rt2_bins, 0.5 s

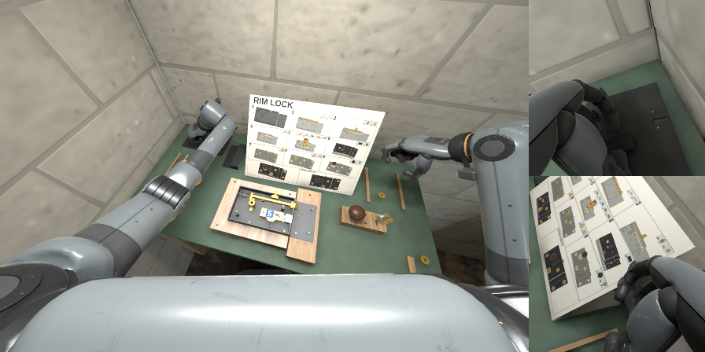R 421 -393 1031, 1 1 -100, 86 50 1, 23, tips 17 19 108, 26 73 108, 6 44 75, -13 40 67. L 711 270 866, 22 -5 -97, -3 -100 4, 13, tips 17 -25 107, 26 -67 109, 6 -44 75, -13 -40 67. Base. Camera 120 -1 1452, 55 -1 -84, -1 -100 0

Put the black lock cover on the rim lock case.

0 128 128 128 128 128 128 195 128 128 128 128 128 128 128 128 128 128 128 128 128 128 117 128 128 128 222 127 130 129 128 125 129 128 128 128 128 129 129 128 128 128
